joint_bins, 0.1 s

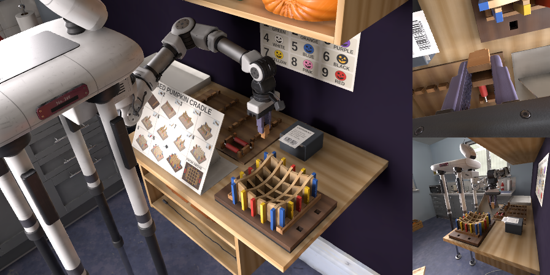R joints -8 110 89 109 70 85 -6, 549 -344 187, -1 1 -100, -100 6 1, 23. Torso joints 676. Base. Camera -325 -1027 1034, 52 59 -62, 68 -72 -11

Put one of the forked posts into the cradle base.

142 128 131 117 128 129 125 0 128 128 128 128
